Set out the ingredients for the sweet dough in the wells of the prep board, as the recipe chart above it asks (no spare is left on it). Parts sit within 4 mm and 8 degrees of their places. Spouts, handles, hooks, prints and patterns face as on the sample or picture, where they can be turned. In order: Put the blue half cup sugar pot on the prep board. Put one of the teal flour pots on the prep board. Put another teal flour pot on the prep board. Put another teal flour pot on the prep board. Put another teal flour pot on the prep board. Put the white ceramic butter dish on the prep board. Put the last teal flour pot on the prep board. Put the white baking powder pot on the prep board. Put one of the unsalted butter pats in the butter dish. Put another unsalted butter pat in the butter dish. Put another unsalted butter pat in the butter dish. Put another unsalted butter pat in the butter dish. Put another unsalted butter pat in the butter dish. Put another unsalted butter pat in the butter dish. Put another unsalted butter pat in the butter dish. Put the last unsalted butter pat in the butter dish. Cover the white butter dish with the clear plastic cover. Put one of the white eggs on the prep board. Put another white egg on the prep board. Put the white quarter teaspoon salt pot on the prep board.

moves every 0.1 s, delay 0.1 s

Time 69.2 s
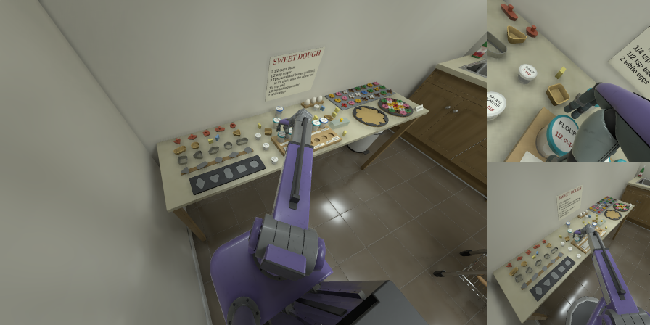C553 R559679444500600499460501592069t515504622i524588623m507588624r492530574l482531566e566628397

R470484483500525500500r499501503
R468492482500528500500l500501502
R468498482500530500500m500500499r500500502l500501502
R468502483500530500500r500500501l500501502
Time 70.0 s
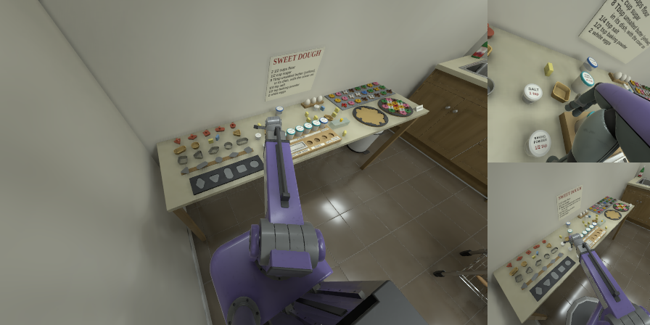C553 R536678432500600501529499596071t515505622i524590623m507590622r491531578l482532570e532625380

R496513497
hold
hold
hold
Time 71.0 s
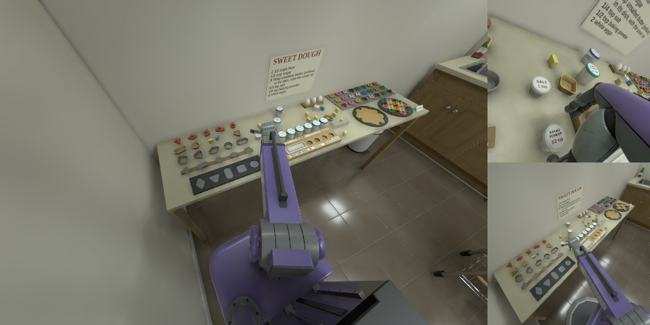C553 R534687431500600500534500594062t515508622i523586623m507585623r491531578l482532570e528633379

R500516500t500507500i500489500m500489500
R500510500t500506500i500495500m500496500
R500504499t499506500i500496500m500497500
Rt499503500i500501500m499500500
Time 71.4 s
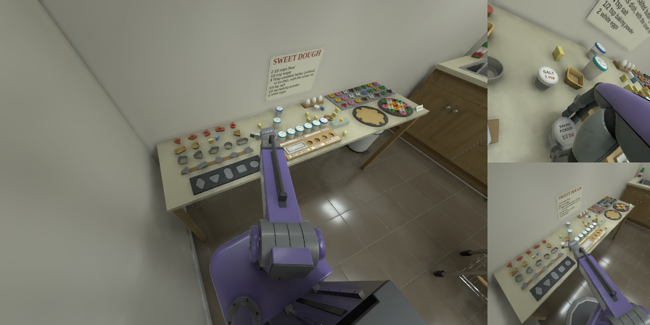C553 R534694431500600500534500594040t516518622i524573623m507573623r491531578l482532570e528639379

Rt500499500i500497500m500497500r500500499l501500500
Rt501503499i500495500m500495499r500499496l501499496
Rl502499496
R500498500t501508498i500494499m500494499r500499496l502499496
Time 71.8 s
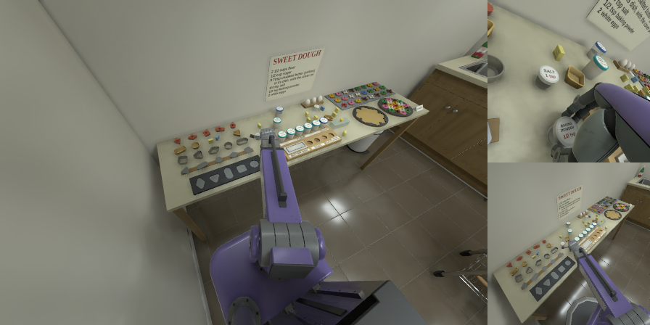C553 R534694431500600500534500594037t515519622i524571623m506571623r491531577l482532569e528639379

R500491500t500509498m500494499r500499496l502500496
R501482500r500499496l501500496
R501468499t500509499r500499496l501499496
R503458500r500499496l500499496
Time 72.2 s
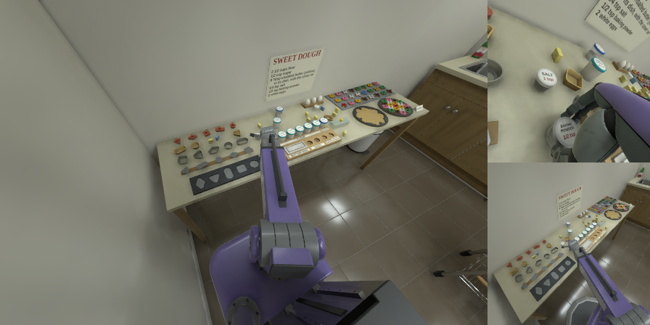C553 R534691431500600500534500594035t515519621i524569623m507570623r491530573l484531563e528636379

R514454503i499496500r500499496
R529458506r500499496l500500498
R543470509r500500496l500501498
R552483511500501500500r500500496
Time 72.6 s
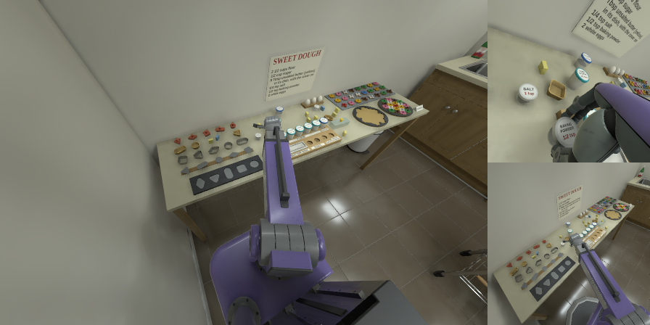C553 R540674432500600500534500594035t515519622i524569623m507569623r492529568l483530559e532623380

R556493512t501508499
R558498513t501507499m500496499r500500497
R557499512t501506499r500501498l501500502
R558499512t500506499
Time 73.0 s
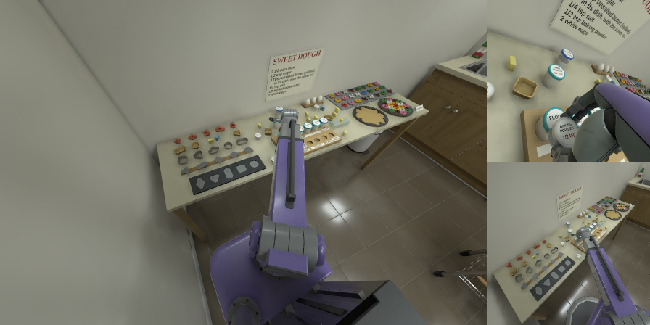C553 R561670437500600500535500594035t515519622i524569623m507569623r492529565l483531557e550619385

R558499512500501499500i499497499r500501499l501500503
R558500513r500500499
R558500513t500507499r500500499l500500503
R556499512t500509498i500496499l500500502
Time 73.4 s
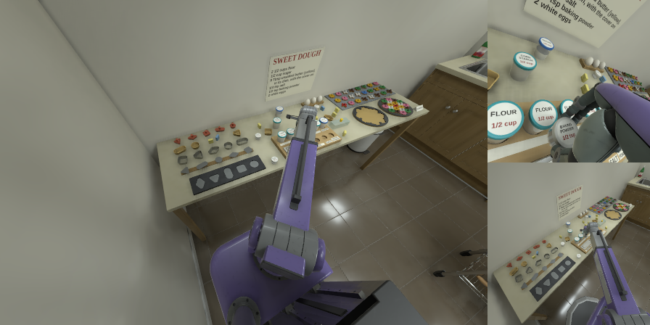C553 R584670442500600500535500594036t515518622i523569623m507569623r492529566l483531558e569619391

R557499512t500510498i500496500r500500497l501500500
R557499512l501500499
R557499512t501510498
R557499512500501500500t501508498
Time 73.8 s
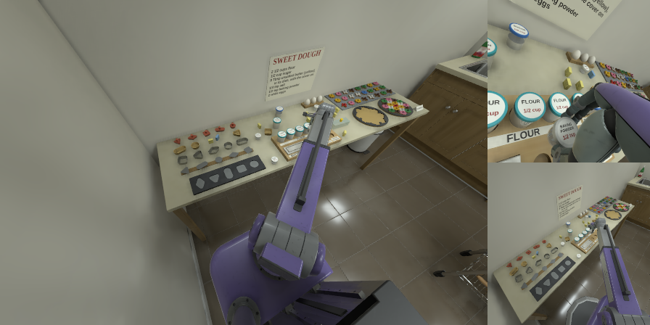C553 R606670447500600500535500594035t515519622i524569623m507569623r492529565l483531558e589619397

R557499512
R557499512t501506499
R556502512501501499500i499497499r499500499l500500502
R553507511r499500500
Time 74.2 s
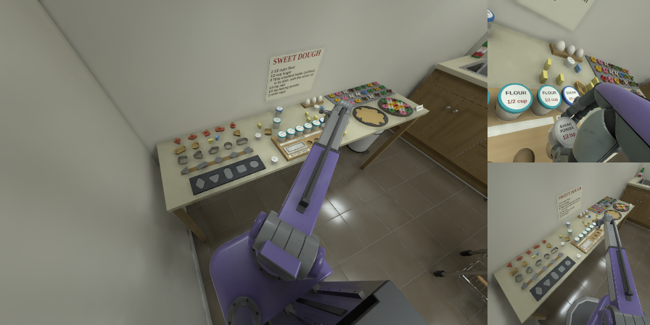C553 R629670452499600499536501593035t515519621i524569623m507569623r492529565l483531557e610619404

R543520509t500508499l501500503
R530530506t500509498i500496499l501500502
R515531503t500510498r500500498l501500500
R505523501r500500497
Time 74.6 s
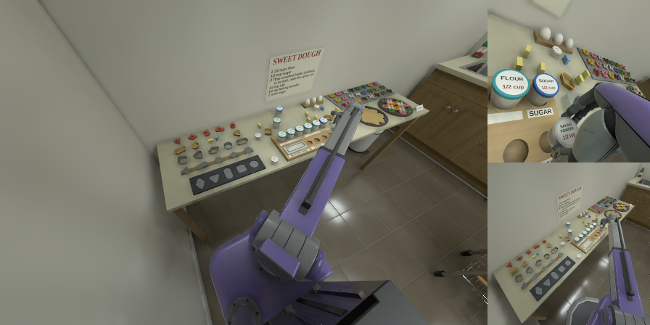C553 R648679456500600500536500593035t515519622i524569623m507569623r492529566l483531559e627628409

R500513499l501500499
Rm499495499
hold
hold
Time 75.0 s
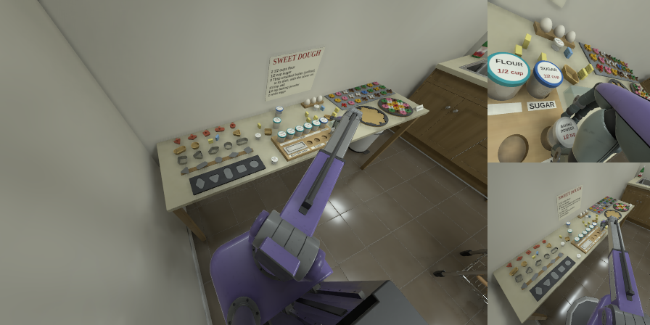C553 R649684456500600500537500593035t515519621i524569623m507569623r492529565l483531557e627632409

hold
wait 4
R498502500
R497506500500499500500
R497511500
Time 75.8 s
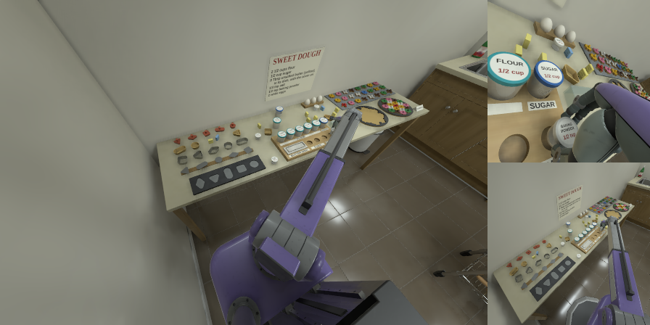C553 R648685456500600500537500593035t515519621i524569623m506569623r492529564l483531557e627632409

R499514500
R499513500
R499509499
R499504499
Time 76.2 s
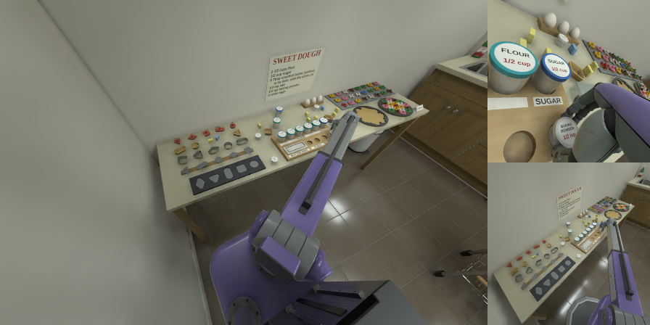C553 R648690456500600500536500593035t515519621i524569623m506569623r492529564l483531557e627636409

hold
hold
Rt500507499i499497500m500496499
R499499499500501500500t500502500i500499500m500499500r500500499l501500500
Rt500499500i500501500m500501500r500500501l500500501
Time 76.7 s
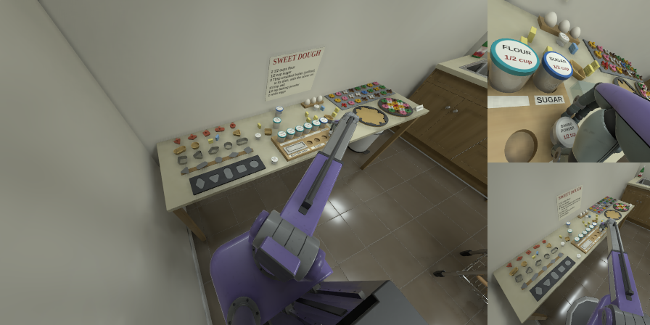C553 R648691456500600500536500593035t515519621i524570623m506569623r492529564l483531557e627638409

Rr499500500l500500501
Rt500499500i500501500m500501500r499500500l500500501
R499498500t500499500i500501500m500501500r500500499l501500500
R499492500t500497500i500503500m500503500l501500500
R499485499500499500500t500494500i500508500m500508500r500500503l500500502
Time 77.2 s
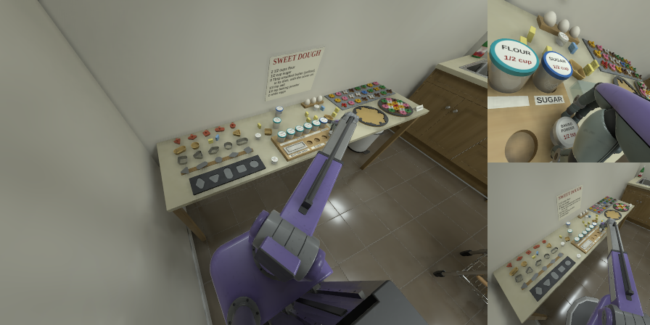C553 R648691456500600500537500593039t515517622i524572623m506571623r492529565l483531557e626638409

R500474499t500491500i500511500m500513499r499501507l500499506
R500466499t500491500i500512500m500513499r499501505l500501509
R499462500t500495500l500501505
R499463500t500499500r500501503l500501503
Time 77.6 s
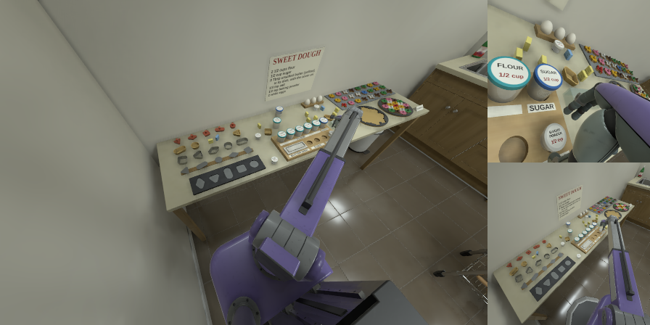C553 R648681456500600500536500593062t515508622i524584623m506585623r491530571l482530564e627630409

R499470500r500501503l500501502
R500478499i500501500r500501503l500501502
R499488499r500501503l500501502
Rr500501503l500501502
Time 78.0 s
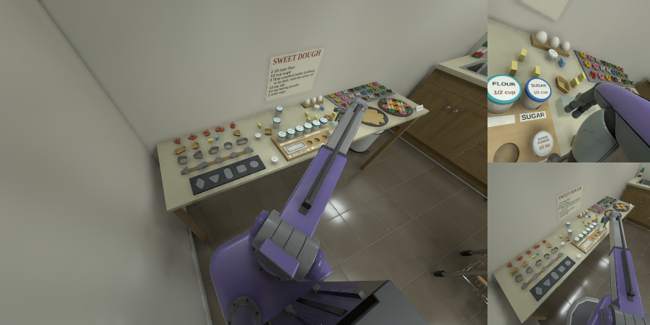C553 R648670456500600500536500593064t515508622i524587623m506587622r491531575l482532566e627620409

Rl500501505
Rr500500502
hold
Ri499501500m500499500
Rt500496501i498505499m499488498
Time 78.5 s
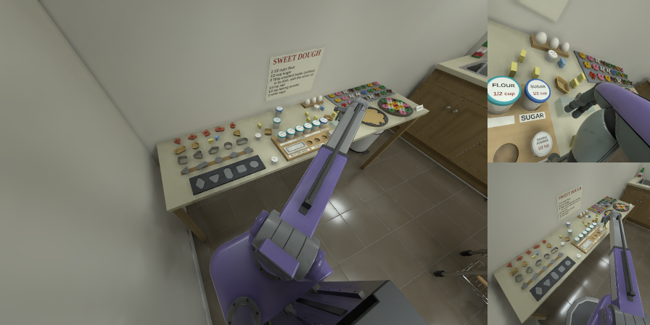C553 R648670456500600500536500593064t515508622i524587623m506587622r492531578l482532570e626619409

Rt500489501i495511498m499469489
Rt500485500i494513496m500458475
Rt500486499i494511496m501464470
Rm501482481
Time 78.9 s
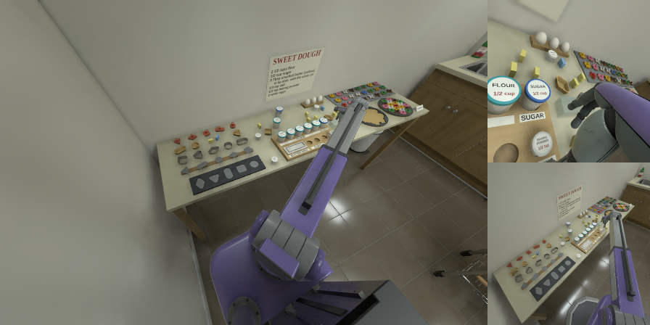C553 R648670456500600500536500593064t515498623i519597621m505557612r492531579l482532571e626619409

Rt500496500m501494492
Rm500497493
hold
R495499500500499500500t500505500i500497501m500498496
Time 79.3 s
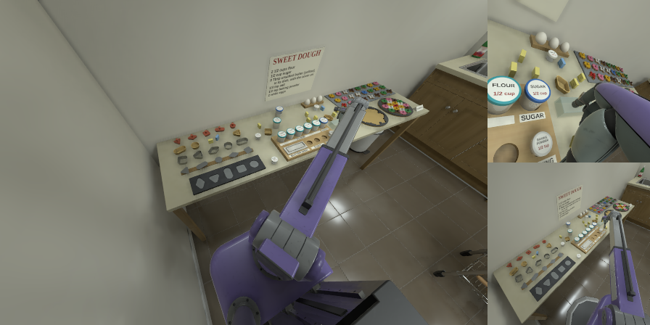C553 R648670456500600500536500593066t515490622i516603619m506538591r492531579l482532571e626619409

R487500502500498500500t501508500i500494502
R474500505500496500500t500511500i499491503
R460501508500495500500t500511500i499490503
R449502510500493500500t500511500i500490502
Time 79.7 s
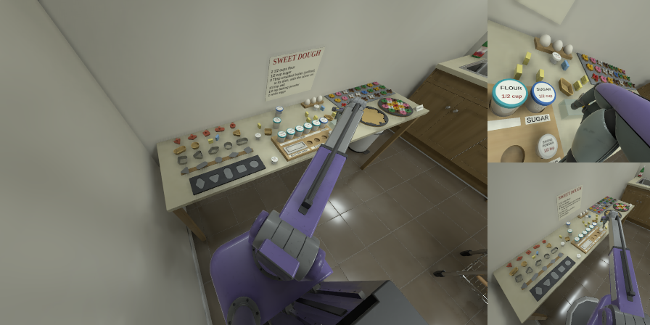C553 R643670458500600500533500594054t515498622i515598620m506536587r492531579l482532571e623619410

R443503511500491500500
R441503511500489500500t500503500m500500499r500500498l501500499
R440503512500488500500t500496500i500502500m500500499r500500499l501500500
R439503512500488500500t500499500i500499500m500501500
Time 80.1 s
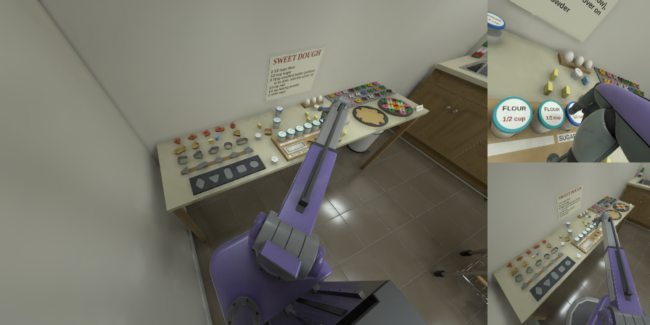C553 R622671462500600500522500598039t515508622i515588622m506536587r492531578l482532570e607620412

R439504512500487500500t500502500i500496501m500500501l500500501
R440503511500487501500t500504500i500497501
R440503512500487501500i500497501
R440503512500487501500t500504500i500492501m500500499r500499499l501500500
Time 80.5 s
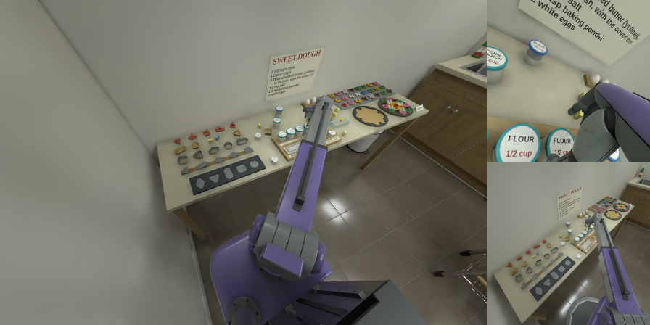C553 R599673467501600500505500600038t515508622i516586623m506536587r492532578l482532570e590622416

R440504512500486501500t500498500i500499500r499500500
R440503512500487501500t499501500
R440503512500487501500t500502500i500498500r500500499
R440503512500487500500t500500499i499501500m500500501r500500499l500500501
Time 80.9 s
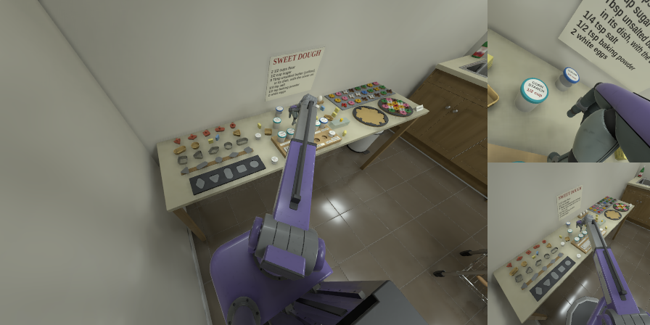C553 R575675472500600499487501599036t515509622i516583623m506536586r491531578l482532570e574623421

R441503512501488500500t500500499
R440503512501489501500t500499500
R440503512500489501500
R443505511500490501500i500501500
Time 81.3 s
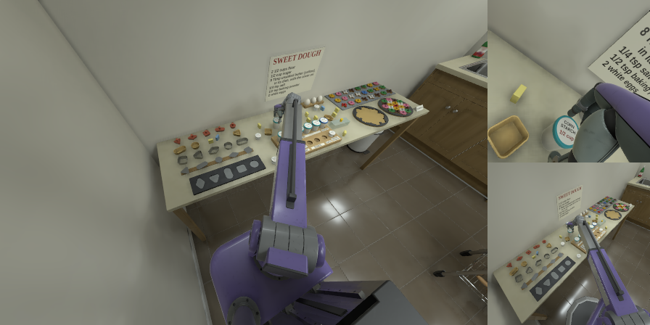C553 R551676477500600500471500596035t515510622i515584623m506536587r491531578l481532570e558625427

R447508510500491500500
R457512508500494500500
R471514505500496501500
R485512502
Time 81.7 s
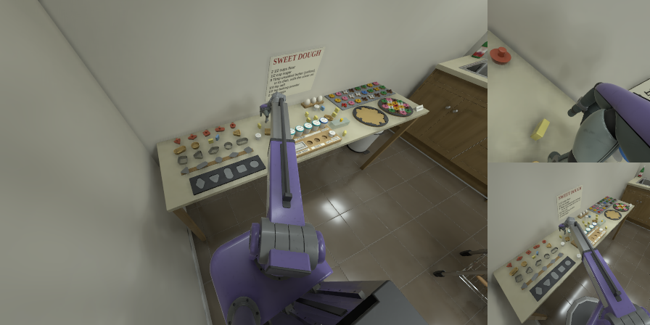C553 R530680482501600499459501591036t515510622i515584623m506536587r491531578l481532570e542627433

R494506500
hold
hold
hold
